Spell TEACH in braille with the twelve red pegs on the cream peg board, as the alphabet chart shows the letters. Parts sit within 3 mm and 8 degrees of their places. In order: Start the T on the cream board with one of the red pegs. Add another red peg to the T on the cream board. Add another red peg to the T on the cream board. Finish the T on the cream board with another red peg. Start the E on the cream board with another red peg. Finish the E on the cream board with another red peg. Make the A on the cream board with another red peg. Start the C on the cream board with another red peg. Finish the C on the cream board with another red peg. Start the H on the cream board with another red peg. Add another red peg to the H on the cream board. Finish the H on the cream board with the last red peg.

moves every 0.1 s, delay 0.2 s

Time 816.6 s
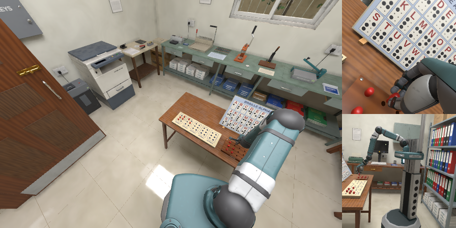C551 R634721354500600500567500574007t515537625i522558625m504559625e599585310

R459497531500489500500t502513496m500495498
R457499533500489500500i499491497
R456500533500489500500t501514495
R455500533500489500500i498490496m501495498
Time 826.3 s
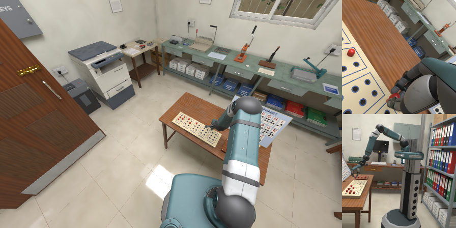C551 R587718389500600500531500595007t515535624i521558625m504557625e571585327

R497507503
R499505500
R500502500501500500500
R500500500
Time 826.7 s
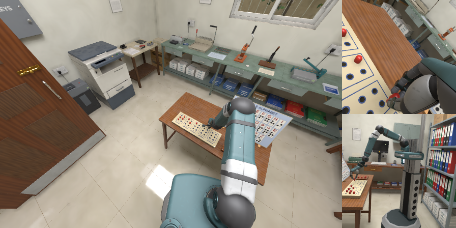C551 R583721393500600500528500596007t515535624i521558625m504557625e568588329

hold
R500500500
R500506500
R500512500
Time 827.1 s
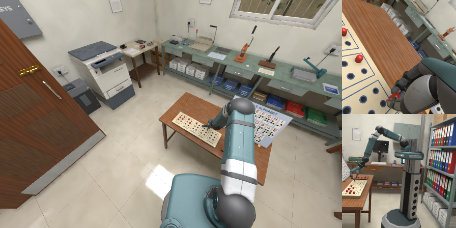C551 R583722393500600500528500596007t515535624i521558625m504557625e568589329

R500514500
R500512500
R500507499
hold
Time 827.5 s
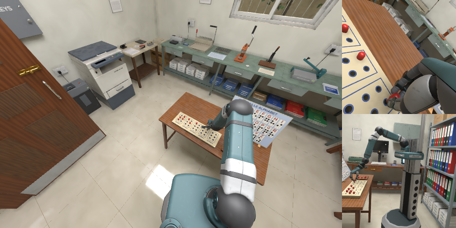C551 R583726393500600500528500596007t515535624i521558625m504557625e569592330

hold
R500505500t500512497i500493498m501496499
R500510500t500504499i500498499m500499499
R500509500t500499500i500501500m500501500
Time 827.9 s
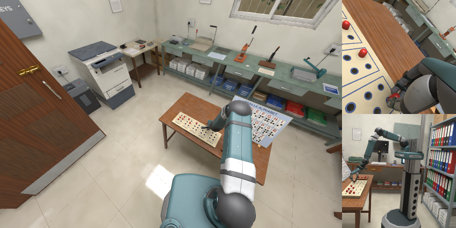C551 R583728392500600500528500596007t515536624i521558625m504557625e569594331

Rt500497500i499503500m500503500
Rt500495500i500505500m500505500
R500499501t500495499i500505499m500507499
Rt500497500i500503500m500505500
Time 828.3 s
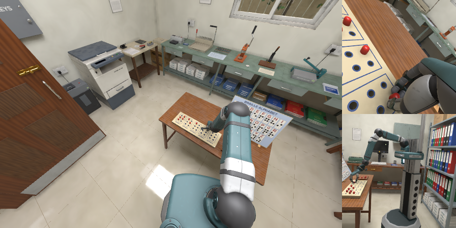C551 R583731392500600500528500596011t515534625i521560626m504559626e569597331

R500498501t500499500i500501500m500502500
R500490500
R501481499i500499500
R503475496499501500500
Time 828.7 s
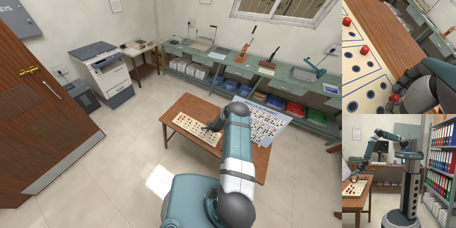C551 R583730393500600500528500596020t515529625i521565625m504565626e569596331

R507475491499502500500t500499500i500501500m500501500
R516483477500504500500
R526492464500507500500
R531497457500509500500t500499500
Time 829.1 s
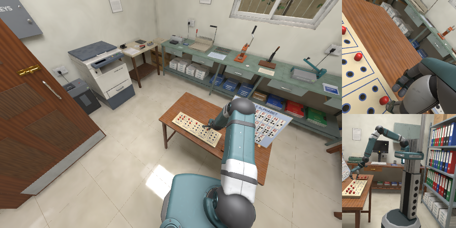C551 R585721391500600500529500596020t515529625i521564625m504565626e569588328

R533499456500510500500
R533500456500510500500
R533501455499511500500
R533500455499511500500
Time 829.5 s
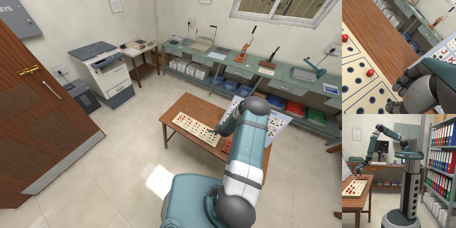C551 R596719374500600501541499591022t515528625i521565625m504566626e577582323

R533500455500511500500
R533501455500512500500
R532503457499512500500
R528505464499510500500
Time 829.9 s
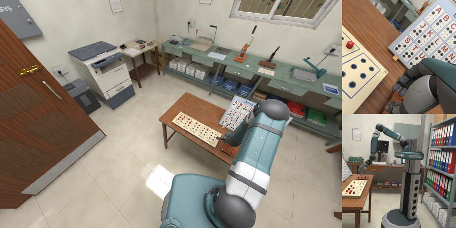C551 R609719355500600501555500583022t515528625i521565625m504566626e588579316

R521507472500508500500
R513506482500505499500
R507504490
R504502496499501500500
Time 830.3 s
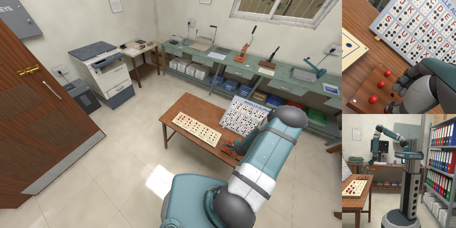C551 R620721341500600500567500574022t515528625i521565625m504566626e597580309

hold
R501500499500500500500
hold
hold
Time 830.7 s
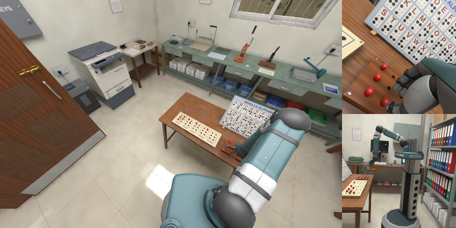C551 R622722338500600500569500572022t515528625i521565625m504566626e599581308

R500508501
R500516501
R500518500
R500516500t500506500i500495500m501494500
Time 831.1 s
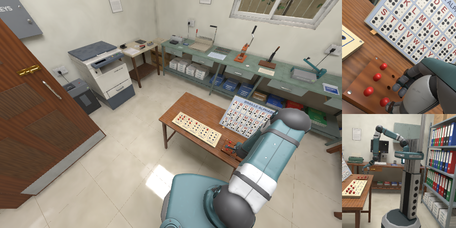C551 R623723338500600500569500572022t515528625i521565625m504566626e600583308

R500512500
R500507500t500506500i500495500m500494500
R500503500t500505500i500495500m500494500
Rt500505500i500495500m500494500
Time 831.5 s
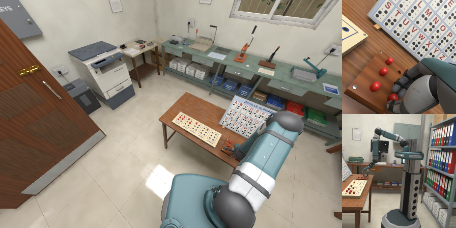C551 R622730338500600500569500572015t515532625i521562625m504561626e601589310

Rt500502499i500499499m500499499
Rt501507497i500496498m500498498
Rt501513495i499493497m500497497
R500499500t501516495i499491497m500495498
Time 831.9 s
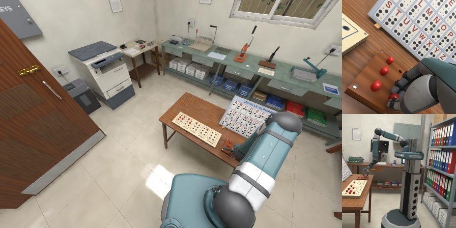C551 R623731338500600500569500572009t515534625i521559626m504557626e602590310

R500494500t501514496
R500488500t500509498i500493498m500496499
R500483500
R500480500t500509497
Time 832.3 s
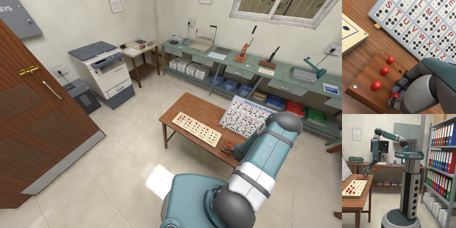C551 R622730338500600500569500572007t515536624i521559625m504558625e601589310

R498478503500499500500i499494498
R493479508500498500500
R483485521500494500500
R473493535500489500500
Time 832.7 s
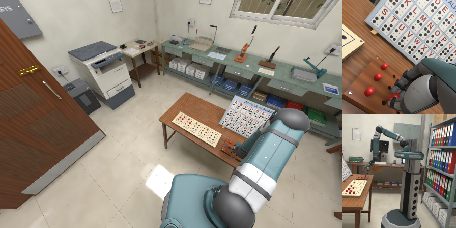C551 R622722338500600500569500573007t515536624i521558625m503558626e599581308

R467498544500487500500
R465500545500487500500
R464500546500488500500t501511497i500493498m501496498
R463500546500488501500t501512496i500492497m501495497
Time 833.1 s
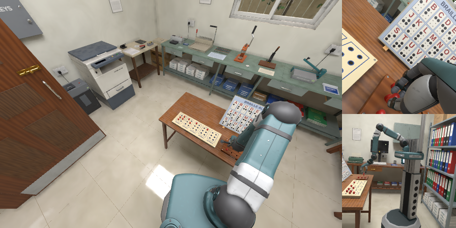C551 R612718351500600500558500581008t515536624i521559625m503558626e590578313

R463499546500489501500t501514495i499491497
R463499546501489500500
R463500546501489500500
R464501544500490500500
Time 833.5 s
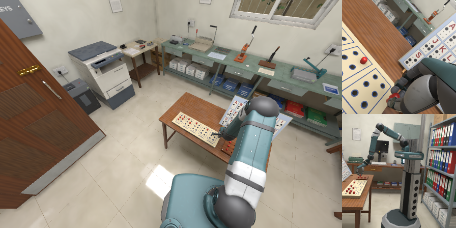C551 R598718370500600499543501590007t515536624i521558625m504558625e579580321

R467501541500491500500
R471503535500493500500
R478505526501495500500
R485507517501497500500t500511496i500492497m500495498
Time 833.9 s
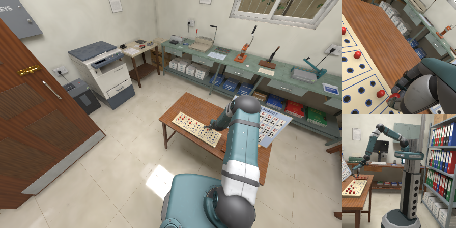C551 R583718389500600499529501596007t515536624i521559625m504558625e569584327

R492507509t500509497i500493497
R498507502i500494498m500496499
R500504500
R500502500
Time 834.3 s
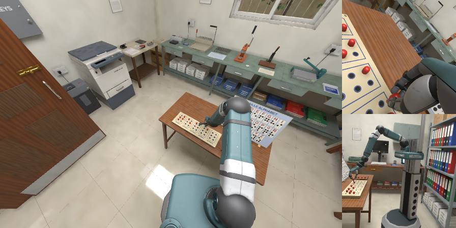C551 R577721397500600500523500597007t515536624i521558625m504558625e565589330

R499500500500500500500
R500500500
R500501500
R500507500
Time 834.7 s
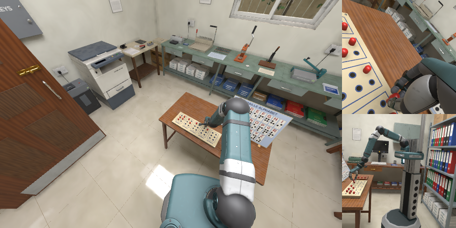C551 R577722397500600500523500597007t515536624i522558625m503558626e565590331

R500512500
R501514499
R501512500
R500507500
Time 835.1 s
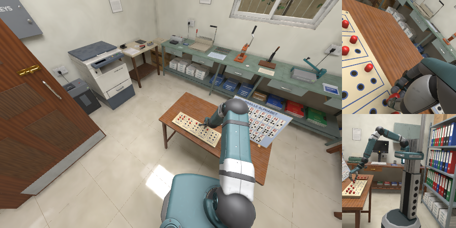C551 R577725397500600500523500597007t515536624i522558625m503558626e565592331

hold
hold
hold
R500506499t500504499i499497499m501498499
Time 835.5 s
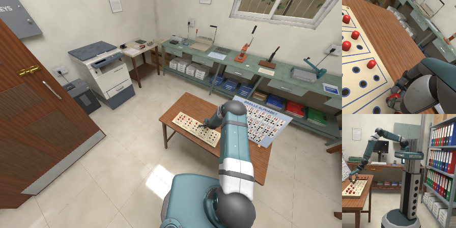C551 R577728397500600500523500597007t515536624i522558625m503558626e565595332

R500510499t499500500i500499500m500499500
R500508500t500498500i500502500m500502500
Rt500496500i500504500m500504500
Rt500496500i500505500m500505500
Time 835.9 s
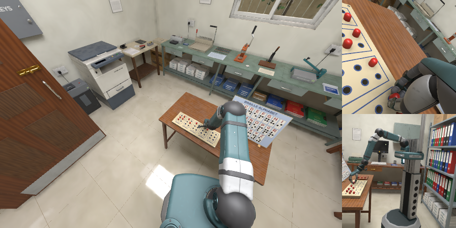C551 R577730397500600500523500597009t515535624i521559625m504558626e565597333

R500500501
Ri500501500m500503500
R501499501
R500490500m500500499
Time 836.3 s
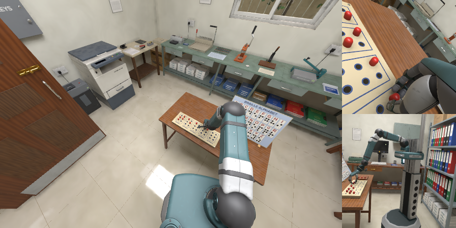C551 R577731397500600500523500597018t515531624i522564625m504563626e565598333

R501481500
R503475498
R507475494500502500500t500498500i500502500m500502500
R520482485500505500500
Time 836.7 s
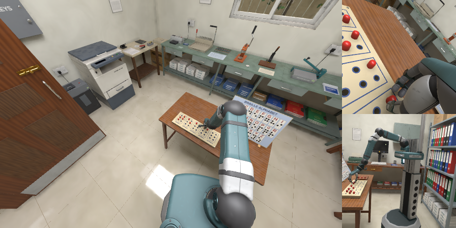C551 R577727398500600500523500597018t515530624i522563625m504564625e565594332

R533491476500507500500
R539497471500509500500
R540499470500510500500
R540500469499510500500
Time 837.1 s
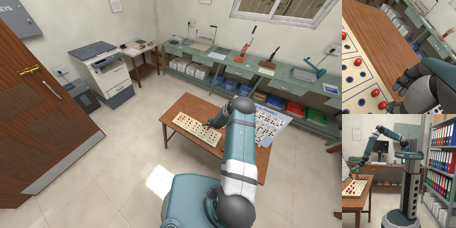C551 R585719392500600500530500596022t514528624i522565625m504565625e569586328

R541500469499510500500
R541500469500510500500
R541500470500510500500
R541501469500510500500
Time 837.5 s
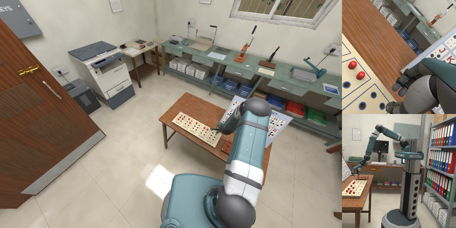C551 R601719379500600500543500590022t514528624i522565625m504566625e579584323

R540503470500510500500
R534505474500508500500
R526507480499506500500
R517506488500504500500
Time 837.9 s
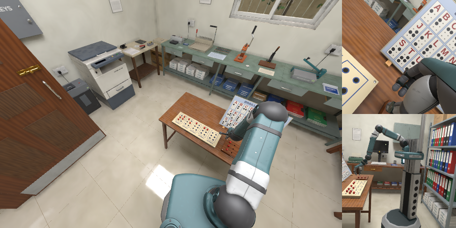C551 R618719366500600500556500583022t514528624i522565625m504566625e589583317

R509503494
R504501497
hold
hold
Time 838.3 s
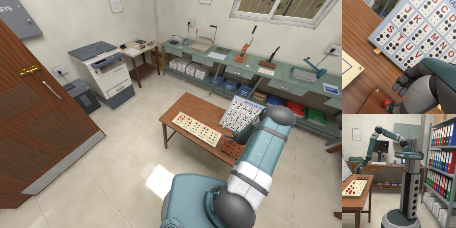C551 R625722361500600500562500579022t514528624i522565625m504566625e594585314

R500500500500500500500
R500501500
R500508499
R500516499
R501518500
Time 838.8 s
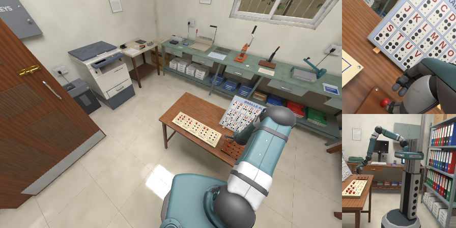C551 R626722360500600500562500578022t514528624i522565625m504566625e595585314

R501516501t501506500i500495500m500495500
R500512500
R500508500i500495500m500495500
Rt500505500i500495500m500495500
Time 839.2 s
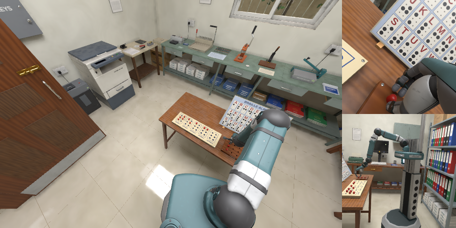C551 R626729360500600500562500578017t515531625i522563625m504563625e596591316

Rt500504500i500495500m500495500
Rt500499500i499500500m500495500
Rt500503499i499497499m501499500
Rt500509497i499494498m501499499
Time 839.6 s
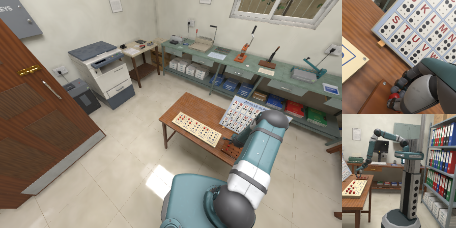C551 R626731360500600500562500578009t515534625i522559626m504558626e596593316

R500499500t501513496i500492497m501498498
R499494500m500497498
R500489500
R500484499
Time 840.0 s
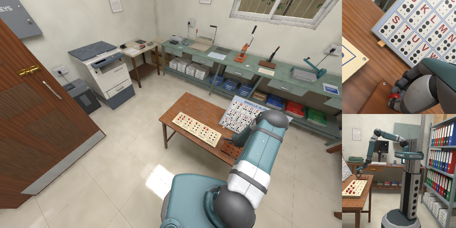C551 R626730360500600500562500578008t515535624i521558625m504558625e596593316

R500480500i499493498
R498478501500499500500
R493479503500498500500t501512497
R479485509500495500500t501512496i499492497m500496498
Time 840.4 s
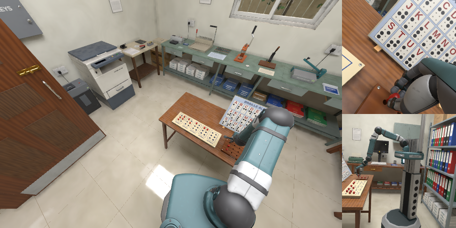C551 R626723360500600500562500579008t515535624i522558625m504558625e595587315

R465492515500492500500
R457497519500490500500t501512496
R455499520500490500500
R457502518500490501500t501513496i499491497
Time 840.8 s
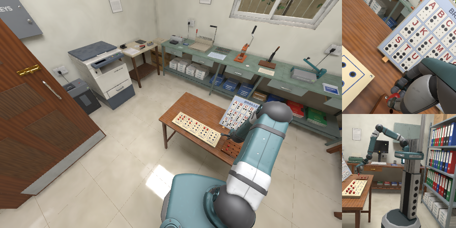C551 R615718365501600500555500584007t515536624i521558625m504558625e589581316

R462505516500492501500t501514496m501495498
R472506513500494500500t502515495i499490497
R482506509500496500500
R490507504
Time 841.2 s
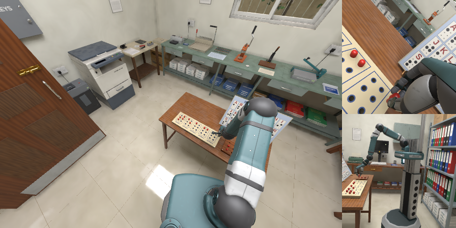C551 R599719372500600500543500590007t515536624i521558625m504558625e580581321

R496508501
R499505500500500500500
hold
hold
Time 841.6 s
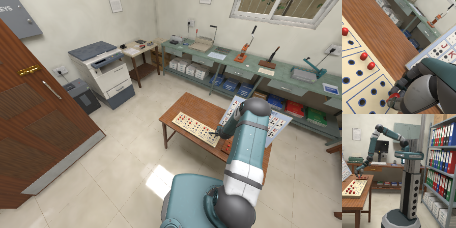C551 R596722373500600500541500591007t515536624i521558626m504558625e578584324

R499506501
R499513501
R500515500
R500512500
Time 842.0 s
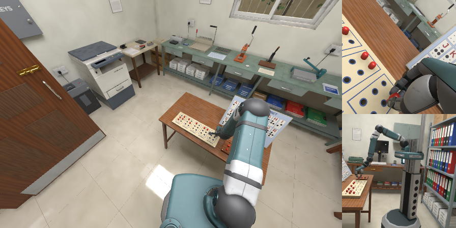C551 R595724374500600500541500591007t515536624i521558626m504558625e578585324

R500507500
hold
hold
hold
